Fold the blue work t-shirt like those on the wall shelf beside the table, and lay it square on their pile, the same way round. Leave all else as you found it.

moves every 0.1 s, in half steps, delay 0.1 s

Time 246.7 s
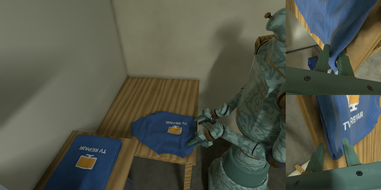C540 R563752462428567519435426517036e663698489 L541754414422563500562577483017e625701358

R524492494498502494500 L500500500
R522492494498500494500 L500500500500500500495
R522492494
R518484496498500492500
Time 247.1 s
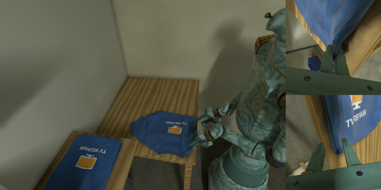C540 R568751461431570519433428518036e665697489 L541754414422563500562577483005e625701358

R512472500498500488500
R508464504496500486503e498498504
R506462506496500486500
R504462506496500484500
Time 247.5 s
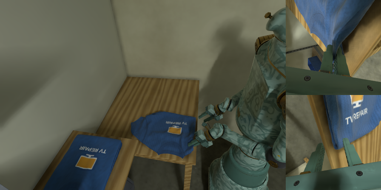C540 R570744461438577517426436520039e667697490 L541754414422563500562577483005e625700358

R506462506496500484500
R504470506496500488500
R502486502
hold
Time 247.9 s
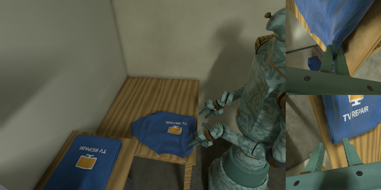C540 R571738462445582515421443521039e666697488 L541754414422563500562577483005e625700358

R500500500
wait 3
R498500500
hold
R500500500
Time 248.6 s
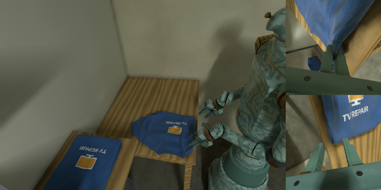C540 R571738462445582515421443521039e666697488 L541754414422563500562577483005e625700358

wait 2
R492488502496508502500 L500498500500500498500
R484476504492514502500 L500498500500500496500
R480468504488518504500 L500498498500500494500
R478468504488518504500 L500498498500502494500
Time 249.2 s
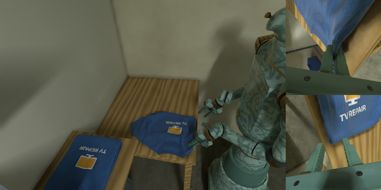C540 R569736463445582515423443527039e665698486 L541753414423564500563576483005e625700358

R476468504488520504500 L502498500500502492500
R476468504488520504500 L502498500498502492500
R474466504488520506500 L500496500498502492500
R470468504486520506500 L500498500500502494500
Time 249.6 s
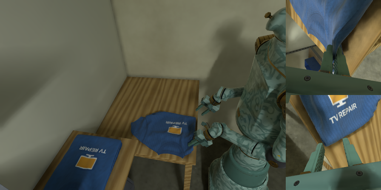C540 R564728464444582515430444545039e661700477 L541753414427569500568572482005e625700359

R468470503486522506500 L502498500500500492500
R470474502488520504500 L502498498500500492500
R482484502492514504500e476502500
R494494500e483502534
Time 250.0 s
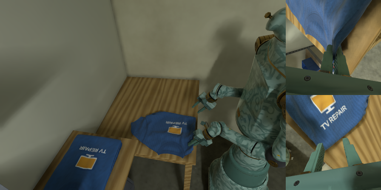C540 R558723464444581516439447558039e657700471 L541753414431572501571568482005e625700359

R496496502498502502500e485500540 L500498500
R484490504494510502500e478502510 L500498500500502496500
R472486502488518504500 L500498500500502492500
R464484499484522504500 L500498498498502492500
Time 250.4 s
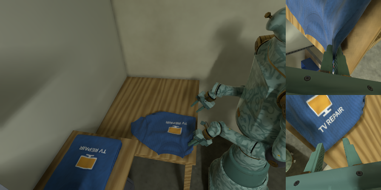C540 R555721465443581516444448565039e651701475 L541753414432574501572567481005e624701359

R460484501482522504500 L500496498498502492500
R460482501482522504500 L502496500500502492500
R458484499484522504500 L502496500500500490500
R456484497484522504500e456496485 L502498500500500490500
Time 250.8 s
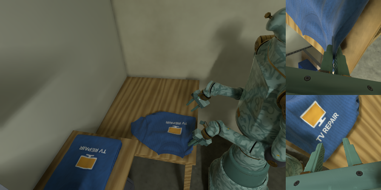C540 R548718465444581515455455577039e645701469 L541752414436577502575563480005e624701360

R454486497484522506500e452494503 L500498500498502492500
R454486497482522506500e452494507 L500496500498502492500
R452486495482522504500e450492505 L500496498500502492500
R452486495484522504500e448490507 L500496498500502492500
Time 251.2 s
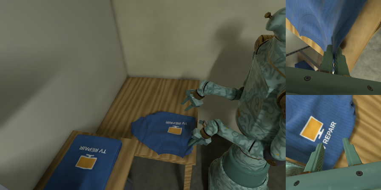C540 R538715464443581514470464589039e635700467 L541752414441581501579558479005e623700361

R450488493484522504500e450488507 L502498498500502492500
R450490493484522504500e454486499 L502498500500500490500e490500502
R450490493484520506500e454484499 L500496500498500492500e486500500
R450492491484520506500e454484503 L500496498498502492500
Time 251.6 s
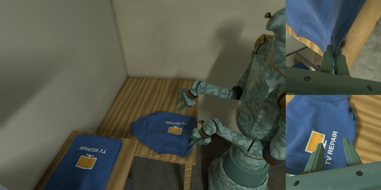C540 R528713463444582513486475596039e624697468 L542751413446584502582553479005e622700362

R450492491484520504500e456484499 L502498498500502492500
R450492491484518504500e458482491 L502498500500502492500
R450494489486518504500e458480499 L500498500500500492500
R452496489486518504500e458478507 L500496500500500492500e490500504
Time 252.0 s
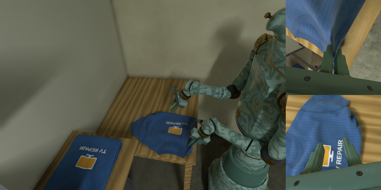C540 R517711462443581512501487599039e615693467 L542751413451587502585548477005e621701362

R454496491486518504500e462478503 L502496500500502492500e488500498
R454498491486516504500 L502498498498502494500
R460498493490514504500 L502498498498502494500
R478498496494508502500 L502498500500500496500
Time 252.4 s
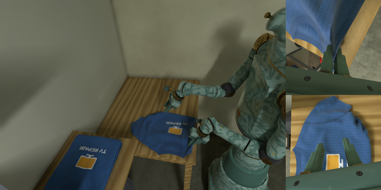C540 R507711460443581511514497599039e606689467 L542750413456590503587544477005e619701363

R494498498
hold
hold
hold
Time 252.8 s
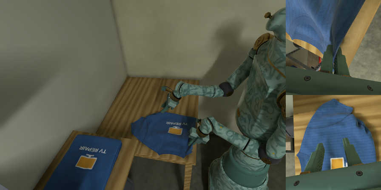C540 R504710459442581511518500598039e604687467 L542750413457590503588542477005e619701363

hold
L500500500
hold
L500500498
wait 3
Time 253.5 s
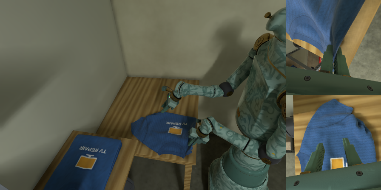C540 R504710459442581511517500598039e604687467 L542750413457590503588542477005e619701363

R500500500
R500504500
R500510500e500512502 Le502510502
R502510500e500514500 L502500500
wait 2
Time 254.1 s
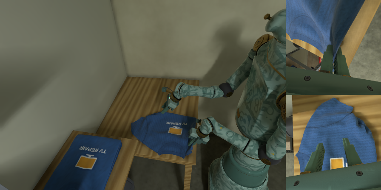C540 R504712459443581511517499598039e604689467 L542751413457590503588542477005e619702363

hold
hold
R500500500
hold
Re496500516
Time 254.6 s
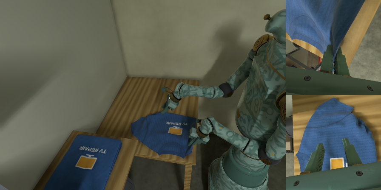C540 R504712459442581511517500598039e604689467 L542751413457590503588542477005e619702364

hold
hold
hold
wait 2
L502498502
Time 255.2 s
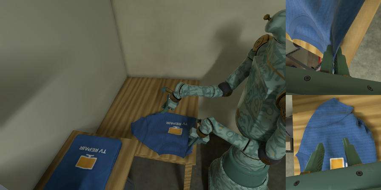C540 R504712459442581511517499598039e603689469 L542750413457590503588542477005e619702364

L502498504 B501501501
hold
L502500500
hold
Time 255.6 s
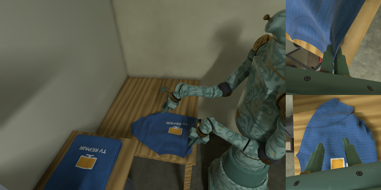C540 R503712459442581510517499599039e603689468 L542750413457590502588542477005e619702364

hold
hold
hold
hold
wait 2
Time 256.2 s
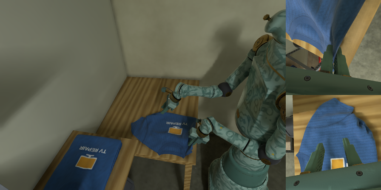C540 R503712459442581510517500599039e603689468 L542750413457590502588542477005e619702364

hold
Le484502484
Le457502457
Le433500441
Le423494437
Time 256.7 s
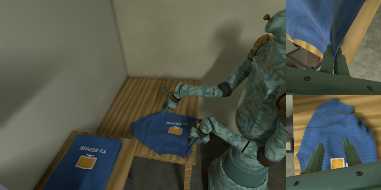C540 R503712459442581510517500599039e603689468 L542750413457590502587543477005e615703360

Le417488443
Le413480449
Le411472457
L502500498e411466465
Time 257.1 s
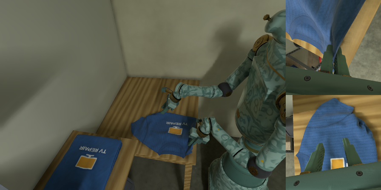C540 R503712459442581511517499599039e603689468 L542750414456590503587543477005e594699346

Le410460471
L500500498e412456481
Le414450491
Le416444499
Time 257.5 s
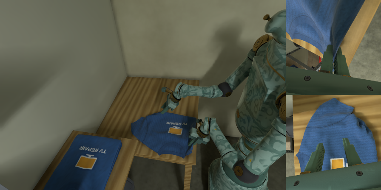C540 R503712459442581511517499599039e603689468 L542750413456590503587543477005e580692342

L500500498e418440507
L500500498498500498500e426440513
Le452458513
L500498500
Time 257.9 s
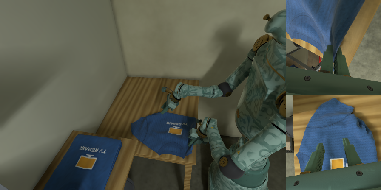C540 R503712459442581511517499598039e603689468 L542751413457590503587543477005e563680343

hold
L502498500
hold
R500500500
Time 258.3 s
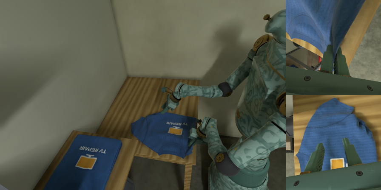C540 R503712459442581510517499599039e603689468 L542750413457590502588542477005e561678343

R500504500 L500498500
R502512500e500514500 Le496508496
R502520500e500524500 Le492516494
R500526500e498532498 L502498500e490522494
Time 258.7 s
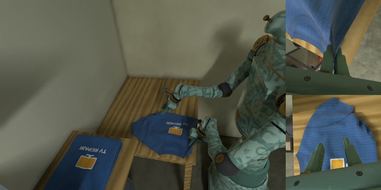C540 R503714459442581510517499599039e603689469 L542750413457590502588542477005e561679343

R500528500e498534498 Le490524494
R502534500e498540500 Le490530494
R502538500e498542500 Le488532494
R500540500e498544500 Le488534494
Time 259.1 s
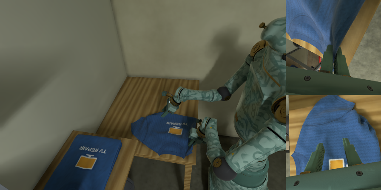C540 R503721459443581510517499599039e603697468 L542750413457590503588542477005e559684342

R500540500e498546498 Le486534496
R500540500e498546498 Le486536496
R500538500e496546498 Le486534498
R500536500e496544500 Le486534500
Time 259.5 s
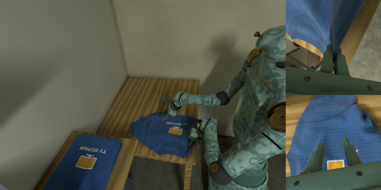C540 R503730459442581510517500599039e603707468 L542750413457590503588542477005e556691341

R500534500e498540500 Le488530500
R500528500e498532500 Le490524500
R502520498e498526500 L502502500e492520500
R502514498e500520500 Le494514500
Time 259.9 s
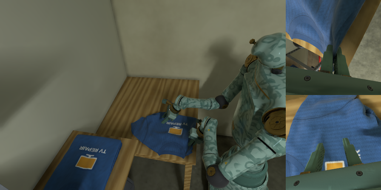C540 R503737459442581510517500599039e602715468 L542750413457590503588542477005e553698341

R502508500e500512500
hold
hold
R500500500
hold
